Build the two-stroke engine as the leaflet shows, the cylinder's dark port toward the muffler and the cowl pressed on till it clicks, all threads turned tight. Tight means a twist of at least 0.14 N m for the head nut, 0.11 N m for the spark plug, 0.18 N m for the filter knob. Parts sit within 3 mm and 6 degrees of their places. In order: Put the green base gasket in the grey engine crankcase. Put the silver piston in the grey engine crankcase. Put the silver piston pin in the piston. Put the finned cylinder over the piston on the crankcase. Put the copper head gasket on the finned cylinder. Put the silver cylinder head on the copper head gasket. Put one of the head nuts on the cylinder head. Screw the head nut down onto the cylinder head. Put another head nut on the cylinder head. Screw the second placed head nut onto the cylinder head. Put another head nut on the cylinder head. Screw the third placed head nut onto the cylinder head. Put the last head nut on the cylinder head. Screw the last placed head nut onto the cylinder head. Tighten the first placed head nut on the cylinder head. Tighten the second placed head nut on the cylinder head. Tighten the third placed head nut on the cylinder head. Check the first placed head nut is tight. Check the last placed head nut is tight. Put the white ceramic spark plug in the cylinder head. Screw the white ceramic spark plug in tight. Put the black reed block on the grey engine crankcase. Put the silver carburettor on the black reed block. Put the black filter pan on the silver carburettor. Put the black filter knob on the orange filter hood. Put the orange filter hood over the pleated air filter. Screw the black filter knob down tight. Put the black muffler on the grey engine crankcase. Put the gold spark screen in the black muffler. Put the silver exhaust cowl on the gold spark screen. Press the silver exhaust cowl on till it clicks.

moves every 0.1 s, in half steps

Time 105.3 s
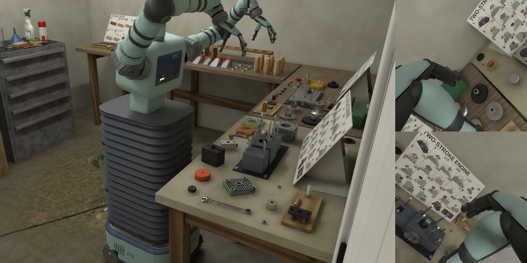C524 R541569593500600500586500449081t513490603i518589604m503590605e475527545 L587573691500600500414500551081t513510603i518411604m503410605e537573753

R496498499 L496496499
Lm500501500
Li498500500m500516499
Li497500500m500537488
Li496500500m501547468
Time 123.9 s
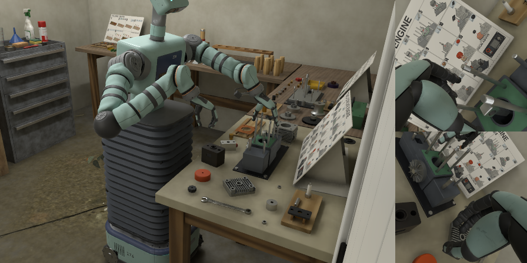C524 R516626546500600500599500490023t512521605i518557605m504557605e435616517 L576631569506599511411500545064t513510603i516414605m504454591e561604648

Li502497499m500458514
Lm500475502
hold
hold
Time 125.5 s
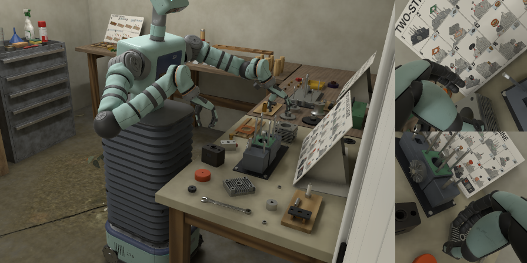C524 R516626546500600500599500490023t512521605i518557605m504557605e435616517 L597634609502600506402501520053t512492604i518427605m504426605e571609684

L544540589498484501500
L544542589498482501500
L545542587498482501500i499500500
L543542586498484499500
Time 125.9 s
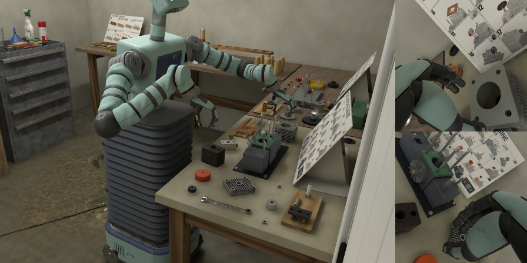C524 R516626546500600500599500490023t512521605i518557605m504557605e435616517 L607644628500600503400500507056t512495604i518426605m504426605e568613701

L543540586496484499500
L539544577496484501500
L533546564498486499500
L523538549498490499500
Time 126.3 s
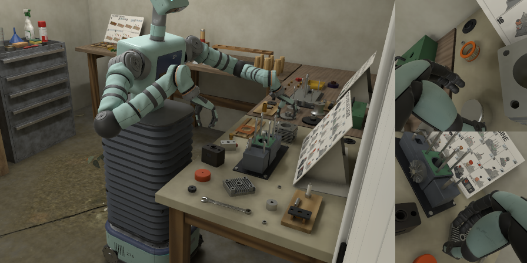C524 R516626546500600500599500490023t512521605i518557605m504557605e435616517 L616654645500600501400500496056t512495604i517426605m504426605e564615713

L515528534498494499500
L507514519
L500502506
hold
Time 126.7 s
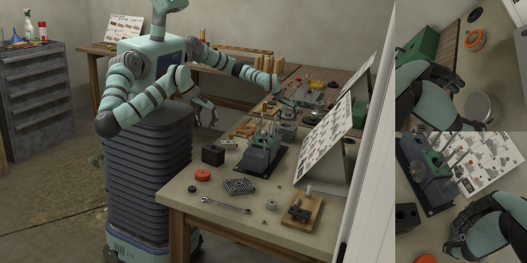C524 R516626546500600500599500490023t512521605i518557605m504557605e435616517 L619659649500600500400500493056t512495604i517426605m504426605e563616716

hold
hold
hold
L499496498
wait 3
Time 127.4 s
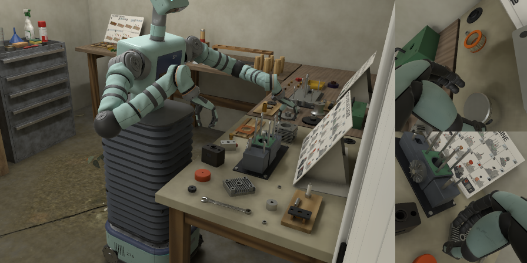C524 R516626546500600500599500490023t512521605i518557605m504557605e435616517 L619659649500600500400500493056t512495604i517426605m504426605e563616715

L498514501
L498530501500498500500
L498530499
L498522499
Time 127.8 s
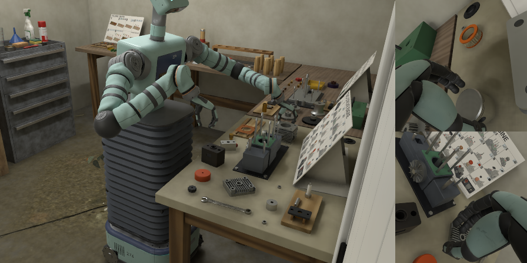C524 R516626546500600500599500490023t512521605i518557605m504557605e435616517 L619664649500600500400500492056t512495604i517426605m504426605e562618715

L498512501
hold
hold
hold
L499496502500502500500t500495500i500505500m500505500
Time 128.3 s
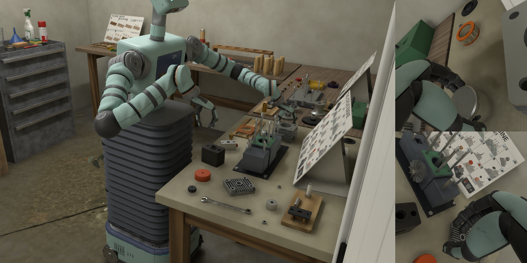C524 R516626546500600500599500490023t512521605i518557605m504557605e435616517 L619666649500600500400500492056t512495604i517426605m504426605e561619714

hold
Lt500495500i500505500m500505500
Lt500495500i500505500m500505500
Lt500495500i500505500m500505500
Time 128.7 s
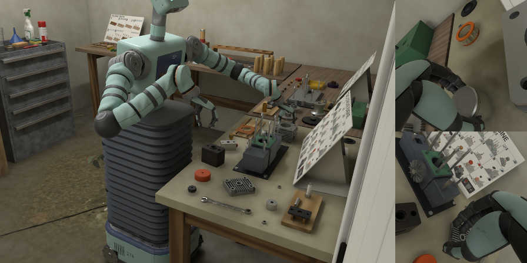C524 R516626546500600500599500490023t512521605i518557605m504557605e435616517 L619666649500600500400500493045t513490604i517432605m504432605e561619715

Li500505500m500505500
Lt500498500i500501500m500501500
Lt501492499i500504499m500502499
Lt501485498i500508499m500503499
Lt501483498i500510499m500505499
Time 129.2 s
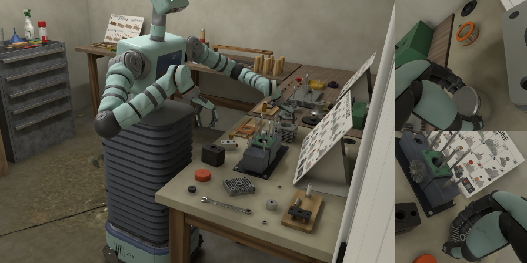C524 R516626546500600500599500490023t512521605i518557605m504557605e435616517 L619666649500600500400500493040t513487604i517435605m504434605e561619715

L498494499t501483497i500511499m500507499
L498478499i500511498
L498462501t501484497i500512498m500507499
L498460501
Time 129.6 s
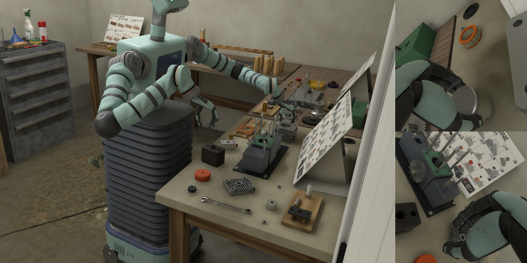C524 R516626546500600500599500490023t512521605i518557605m504557605e435616517 L619662649500600500400500493038t513486604i518436605m504435605e562618715

L498466499
L500478500
hold
hold
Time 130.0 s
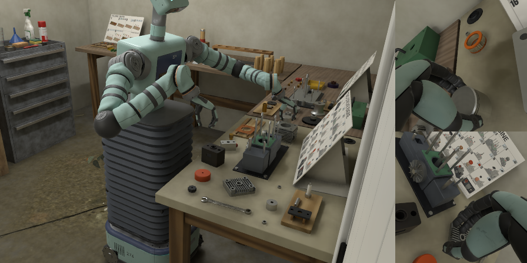C524 R516626546500600500599500490023t512521605i518557605m504557605e435616517 L619658649500600500400500493038t513486605i518436605m504435605e563616715

hold
B504498501
B515493505
B528487509
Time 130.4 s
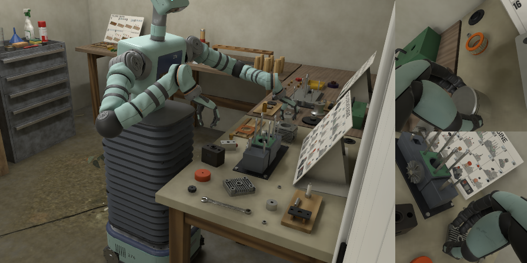C524 R519625544501600499600499491023t512521605i518557605m504557605e438616514 L621657648500600500400500492038t513486605i518436605m504435605e564616713

L505502491 B538482513
B542481514
R502502494502500501500 B539483512
B529487509
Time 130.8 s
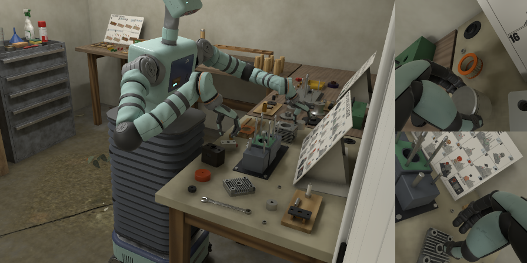C524 R536627528499600501600501495023t512521605i518557605m504557605e454616498 L633659636499600501401499488038t513486605i518436605m504435605e572616702

B514493505
hold
hold
hold
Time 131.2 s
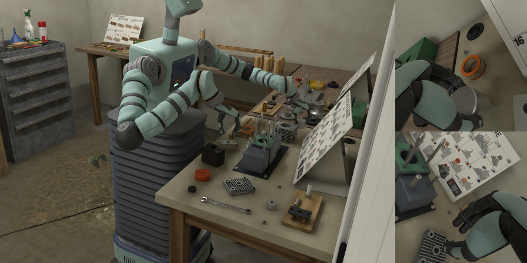C524 R536625529500600500600500495023t512521605i518557605m504557605e457615495 L632657638500600500401500488038t513486605i518436605m504435605e574616701

hold
hold
hold
hold
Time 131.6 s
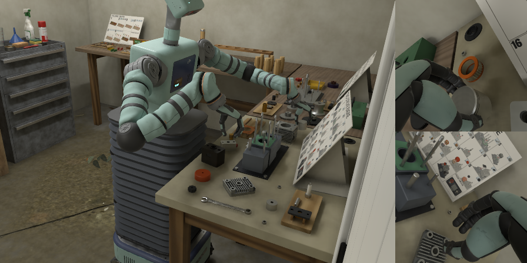C524 R537626528500600501600500495023t512521605i518557605m504557605e457616495 L634658636499600500401499488038t513486605i518436605m504435605e574616700

hold
hold
L490464491500502500500
L480432475500506500500
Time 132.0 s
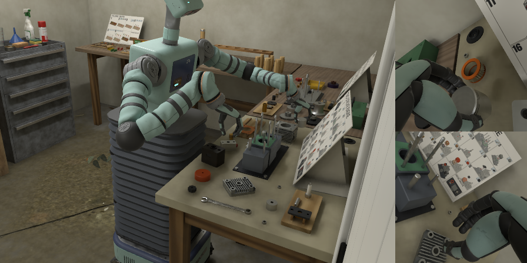C524 R537626529500600500600500495023t512521605i518557605m504557605e457616495 L632653635500600500401500489038t513486605i518436605m504436605e574615700

L465422458500510500500
L450424445500514500500
L440434436500518500500
L436444428500520500500
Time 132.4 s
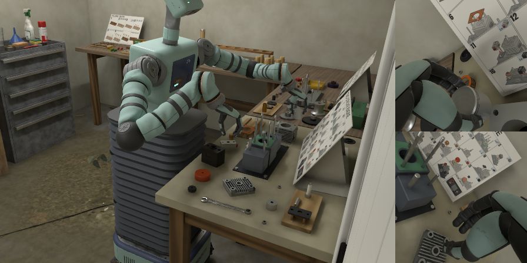C524 R537626528500600500600500495023t512521605i518557605m504557605e457616495 L621639623500600500400500500038t513486605i518436605m504436605e578611695

L435448426500520500500
L435450426499520502500
L433450425499520502500
L433448425500520500500
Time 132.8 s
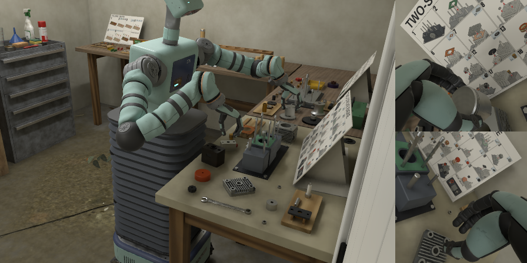C524 R537626528500600500600500495023t512521605i518557605m504557605e457616495 L607628606500600500401500515038t513486605i518436605m504436605e583607683

L434450428500518500500
L434450428499518502500
L436450428499520502500
L436452428500520500500e504470424
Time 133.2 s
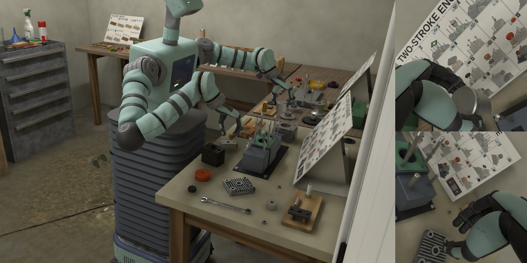C524 R537626528500600500600500495023t512521605i518557605m504557605e457616495 L593618589500600501404500530038t513486605i518436605m504436605e587598668

L433462425500520500500e497480420
L431474425498520501500e491486420
L432494427498520501500e485504426
L440516436500518500500e478526435
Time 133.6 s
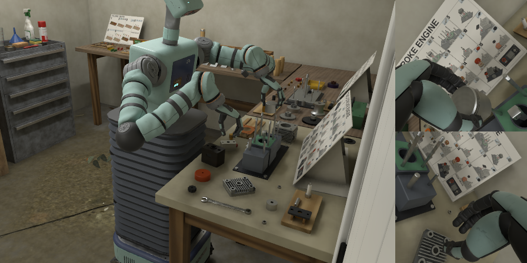C524 R537626528500600500600500495023t512521605i518557605m504557605e457616495 L578615572500600501410500544038t513486605i518436605m504436605e585594650

L465546464500512500500e479552466
L488570492
L499568504
L501548504
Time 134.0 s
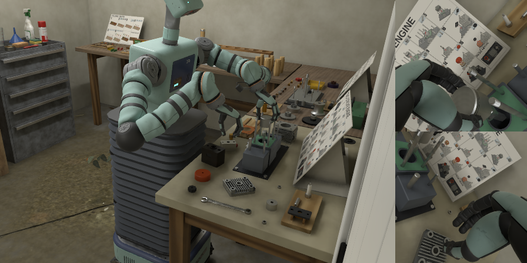C524 R537626528500600500600500495023t512521605i518557605m504557605e457616495 L576629569500600501412500547038t513486605i518436605m504436605e581606647

L499524504
L497506503498500499500
hold
hold
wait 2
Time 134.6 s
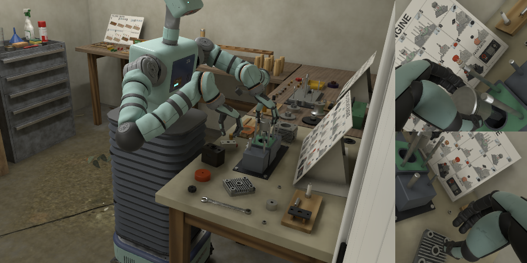C524 R537626528500600500600500495023t512521605i518557605m504557605e457616495 L576631569500600500412500547038t513486605i518436605m504436605e580609648

L501496504
hold
L499496504
L499496504
hold
L499496504
L499498504502500501500
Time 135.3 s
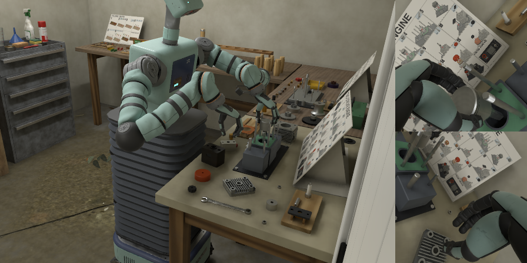C524 R537626528500600500600500495023t512521605i518557605m504557605e457616495 L576631569500600500412500547038t513486605i518436605m504436605e580609648

L498500501503498503500
L498502499503498503500
L500506500
L499508502
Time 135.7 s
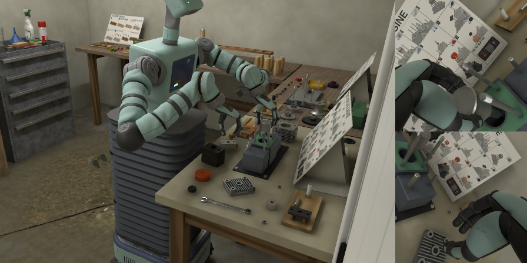C524 R537626528500600500600500495023t512521605i518557605m504557605e457616495 L576633569499600502411498546038t513486605i518436605m504436605e580609647

L499510504
L499508504
Li498511498m501506498
hold
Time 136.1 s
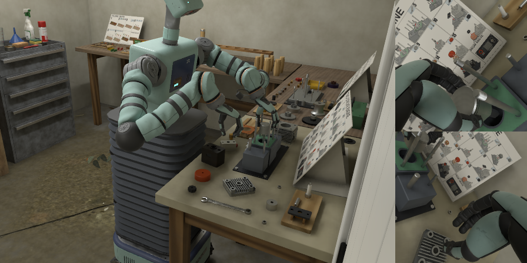C524 R537626528500600500600500495023t512521605i518557605m504557605e457616495 L576635569499600502411498546038t513486605i518436605m504436605e580610647

hold
L499510504
L499522504
L499522502
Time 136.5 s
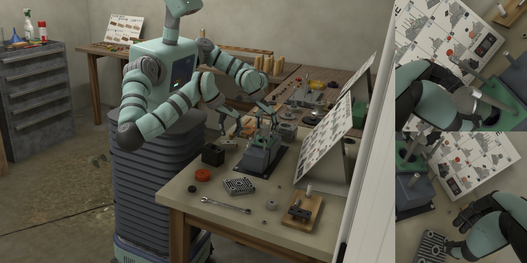C524 R537626528500600500600500495023t512521605i518557605m504557605e457616495 L576638569499600502411498546038t513486605i517436605m504436605e579612648

L497516503
L497506503
L499500504500500500500
hold
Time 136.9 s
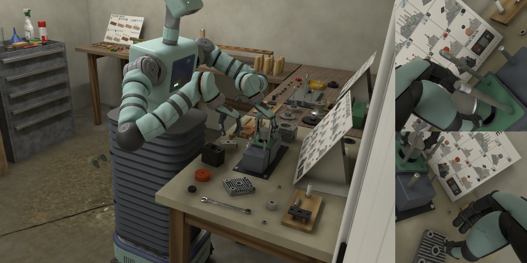C524 R537626528500600500600500495023t512521605i518557605m504557605e457616495 L576641569499600502411498546037t513486605i517436605m504436605e579614648

hold
L499496504500498500500t500487498i500508499m500504499
Lt500496500i500503500m500502500
Lt500501500i500499500m500499500
L499496504500502500500t500501500i500499500m500499500
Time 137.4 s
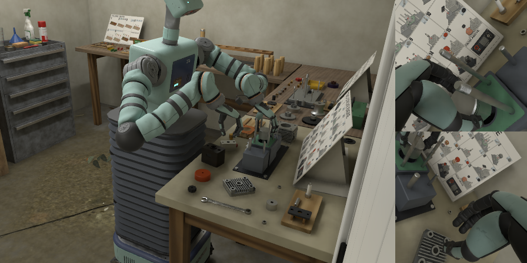C524 R537626528500600500600500495023t512521605i518557605m504557605e457616495 L576641569498600502411497545040t513487605i517435605m504435605e579614648

Lt500502500i500498500m500498500e496508499
Lt500502500i500498500m500498500
L499498502t500505500i500495500m500495500
Lt500504500i500496500
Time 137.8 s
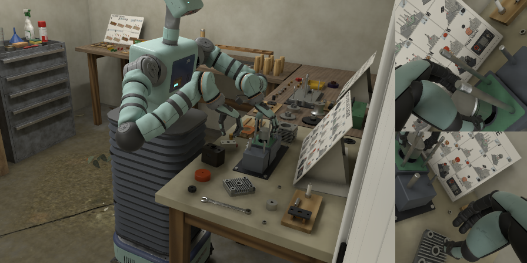C524 R537626528500600500600500495023t512521605i518557605m504557605e457616495 L576641569498600503411497546045t513490605i517432605m504432605e578615648

Lt500502500m499497500
R514506494500504500500 L499476504i501499500
R538520478500508500500 L499444504
R557532465500512500500 L500418506
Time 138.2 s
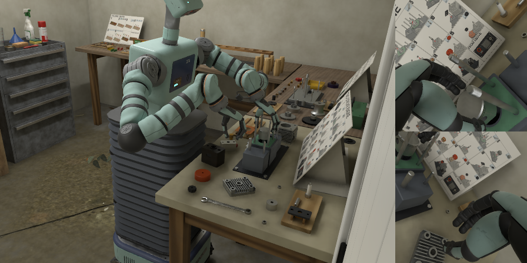C524 R541628526500600501600500492023t512521605i518557605m504557605e460618496 L576635569499600502411498546050t513492605i518429605m504429605e579611647

R567538460498516499500e543540524 L501404509
R572540457498516499500e548540527 L505422533500506500500
R572542457498516499500e548532527 L511456566500514500500
R571540459499518498500e549526525 L518484591500520500500
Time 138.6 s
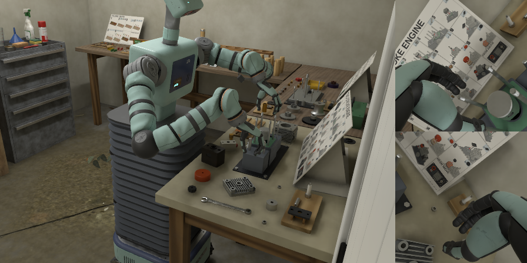C524 R556638515499600501598501481023t512521605i518557605m504557605e470625501 L577620576499600502414498551050t513492605i518429605m503429605e584601653

R573540460497518497500e551520526 L520500600498522499500
R574540458496516499500e553514526 L520510600500522500500
R572542455498516499500 L520512600500520500500
R571542453499516498500 L520514600500520500500e469550610
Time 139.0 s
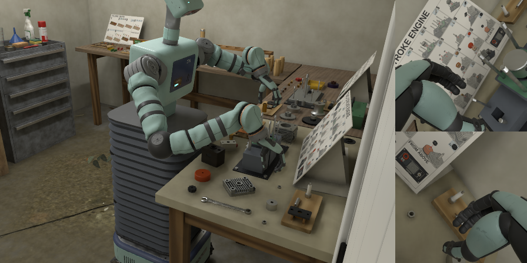C524 R573648505499600501595502468023t512521605i518557605m504557605e481627507 L582621598500600500423499564050t513492605i518429605m503429605e583610677

R570542455497516497500 L520514600500522500500e457550606
R567538458497516497500 L519514596500520500500e451542598
R562532462497516497500 L517512587500518500500e449534585
R547530470499512498500 L513510569502514501500e455526564
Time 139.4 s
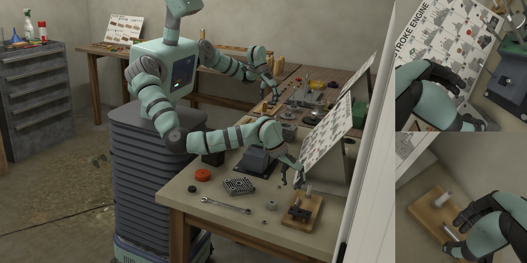C524 R588657496499600501590501457023t512521605i518557605m504557605e494625512 L586624618500600499434500575050t513492605i518429605m503429605e573620699

R531526480499508498500 L509508553502510499500
R516514488 L505504533502506499500
R504504495
L499498502500500500500
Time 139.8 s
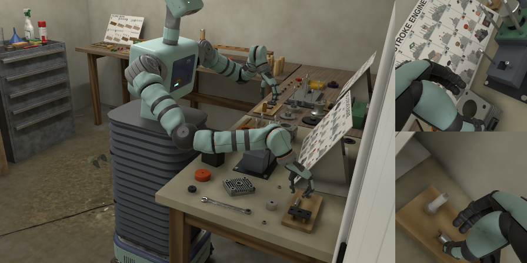C524 R593661493500600501589500454023t512521605i518557605m504557605e499623514 L588626626500600500438500579050t513492605i518429605m503429605e567622706

hold
hold
hold
hold
R496496499 L494498498
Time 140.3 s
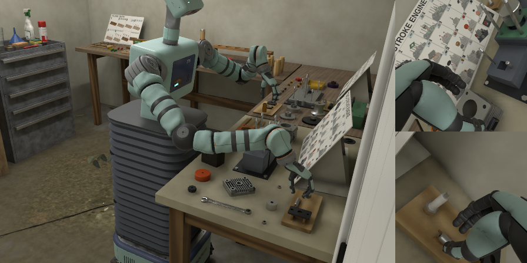C524 R593661493500600500589500454023t512521605i518557605m504557605e499624514 L588626626500600500438500579050t513492605i518429605m503429605e567622706

L495498496
R498498499
hold
L498496501
hold
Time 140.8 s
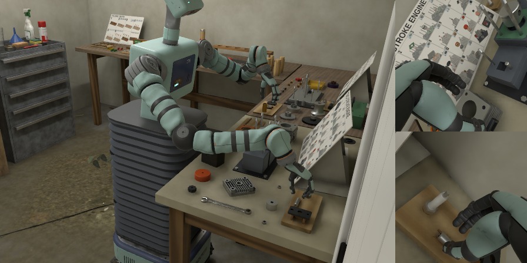C524 R593661492500600500589500454023t512521605i518557605m504557605e499624514 L588626626500600500438500579050t513492605i518429605m503429605e567622706

Lt500506500i500492499m500497500
Lt500519498i500479495m500485498
Lt498531491i500469489m500475494
Lt498531487i500470487m500469489
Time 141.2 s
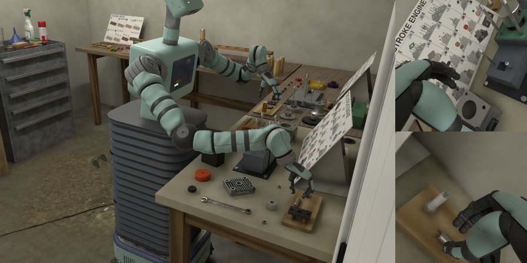C524 R593661492500600500589500454023t512521605i518557605m504557605e499624514 L588626626500600500438500579081t512514601i518405599m503411602e567622706

Lt500523486i500479488m500474487
hold
Lm500492495
hold
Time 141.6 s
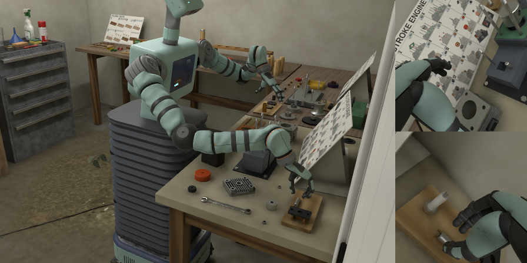C524 R593661492500600500589500454023t512521605i518557605m504557605e499624514 L588626626500600500438500579081t512531590i518390590m503390591e567622706

R498500499
R498512499
R500524500
R500524500
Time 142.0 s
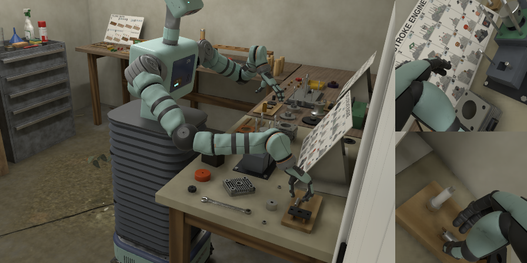C524 R593665492500600500589500454023t512521605i518557605m504557605e499624515 L588626626500600500438500579081t512531589i518390589m503389591e567622706

R498518501498502499500
R496508501
R496500501500500500500
hold
R498498499t501500500
hold
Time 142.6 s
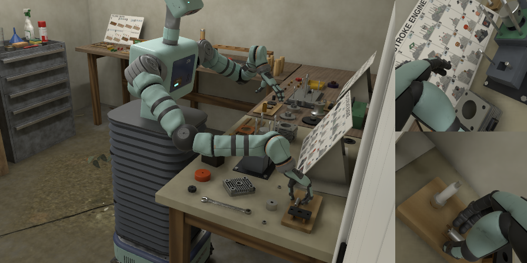C524 R593667492500600500589500454023t513521605i518557605m504557605e499625516 L588626626500600500438500579081t512531589i518390589m503389591e567622706

hold
Rt500504500i500497500m500496500
R498498501500498500500t500506500i500495500m500495500
Rm500494500
R498498499500502500500t500506500i500495500m500494500
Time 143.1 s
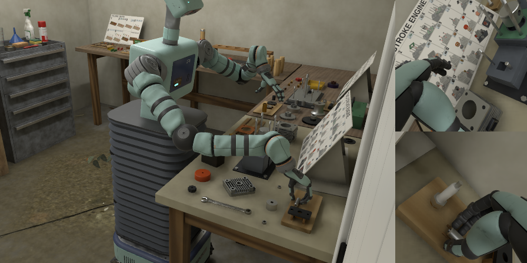C524 R593667492500600500589500454015t513525605i518553605m504552606e499625516 L588626626500600500438500579081t512531589i518390589m503389591e567622706

Rt500506500i500495500m500497500
Rt500506500i500495500m500500499
Rt500501499
Rt501506498i500497499m500496499
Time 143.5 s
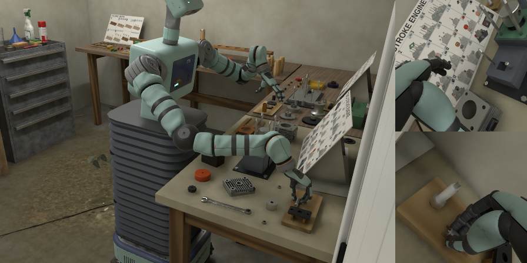C524 R593667492500600500588500453010t513529605i518550606m504552605e499625516 L588626626500600500438500579081t512531589i518390589m503389591e567622706

Rt501511496i499493497m500494499
R498498501500498500500t501515495i499491496m500493498
hold
hold
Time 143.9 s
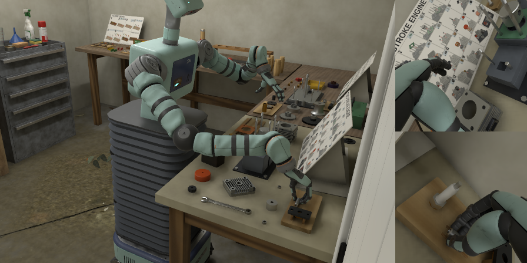C524 R593667492500600500589500454007t513530604i517549605m503550605e499625516 L588626626500600500438500579081t512531589i518390589m503389591e567622706

R496468501 Lt500498502i500503503m500503503
R493438502501498498500 Lt500492506i500509507m500509507
R477432506498494493500 Lt500489508i500512509m500513509
R455444509497492491500 Lt500490507i500513509m500513509
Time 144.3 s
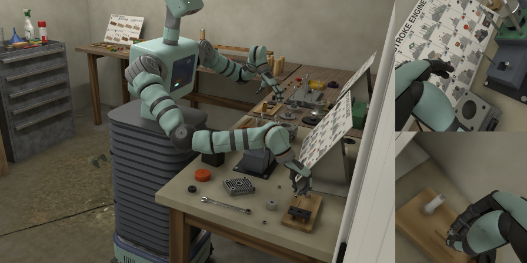C524 R591657493502600499590498456007t513530604i517549605m503550605e496624513 L588626626500600500438500579081t512525594i518397595m503397597e567622706

R440474513498488487500 Lt500493505i500510507m500505504
R435502516496486484500 Lt500496503i500505503m500505503
R444512512498488487500 Lt500496502i500503501
R459510511499490491500 Li500502501m500502501
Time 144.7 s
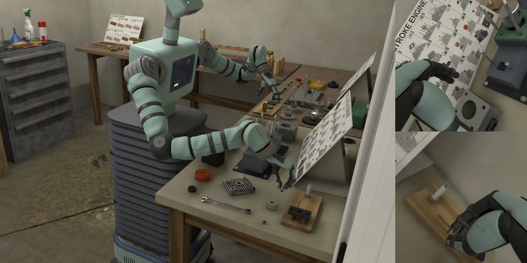C524 R579656496513599497593487464007t513530604i517549605m503550605e479631509 L588626626500600500438500579081t513517600i518406602m503405602e567622706

R477504506 Lt500502498i500504502m500503501
R491502503501498498500 Lt500506497i500500501m500501500
R498498501 Lt500498501
Lt500495502i500503500m500501500
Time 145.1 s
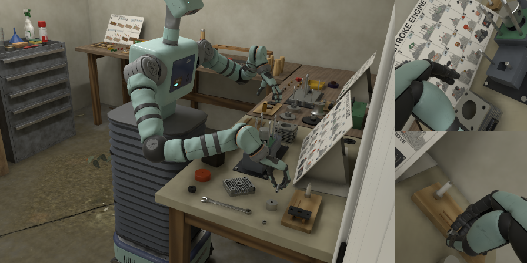C524 R576657496515599497593484467007t513530604i517549605m503550605e475632508 L588626626500600500438500579081t513519599i518407603m503407603e567622706

Lt500498500i500500499m500499500
R498486501e502486499 L496486501t500499501i500499499e508450523
R498468501e500468500 L496468501t500497501i500501500m500501500e509392547
R498452501e501452504 L497454503t500490504i500507503m500504501e504370543
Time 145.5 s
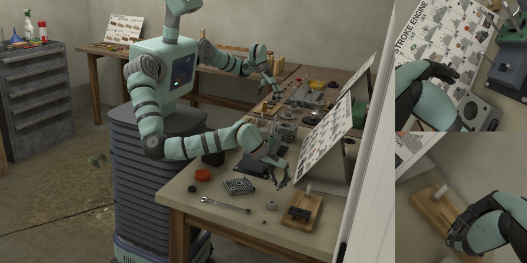C524 R576653496515599497593485467007t513530604i517549605m503550605e475629508 L588623625500600500438500579081t513515601i518408602m503406603e569610711

R498444501e502448507 L497446503t500499500i500499500m500500501e498374533
R498446501e502450507 L498446501m500499500e498392520
R498456499e502454507 L500454500e496414511
R500462500e500456506 L500460500e493430508
